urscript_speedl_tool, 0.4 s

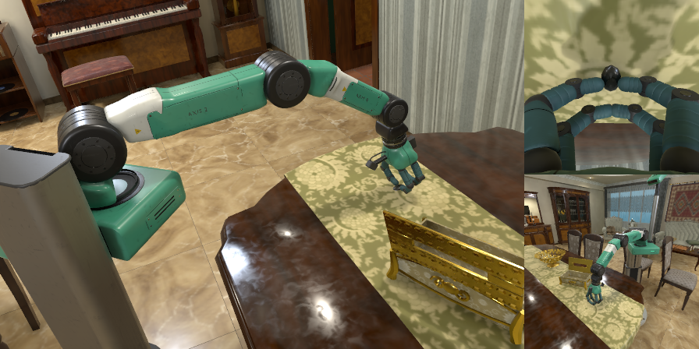R 287 732 1015, 22 97 9, -39 0 92, 14, tips 18 -15 131, 18 15 131, -18 5 132, -18 -6 132. Camera 766, -8 54 84, 99 14 0

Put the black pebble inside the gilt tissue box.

speedl(in_tool([-0.001, 0.000, -0.003, 0.00, 0.00, 0.00]), a=5)
rq_move(254)
set_thumb([0.000, 0.005, -0.003])
set_index([0.000, -0.008, -0.006])
set_middle([0.000, -0.008, -0.005])
set_ring([0.000, 0.008, -0.005])
